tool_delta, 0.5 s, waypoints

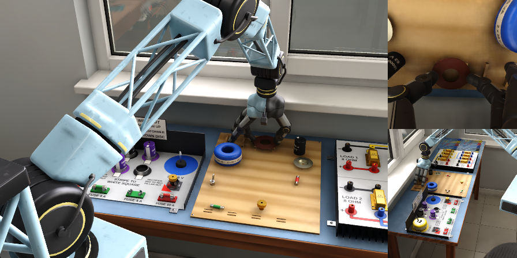R 194 810 1258, 2 99 13, -97 -1 24, 54, tips 0 -39 176, 30 104 172, 0 38 178, -30 104 172. Base. Camera 841, -2 52 85, 100 4 0

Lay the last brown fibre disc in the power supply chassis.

R502502473500500500485t500513497i500495503m500478494r500491504 B500500500
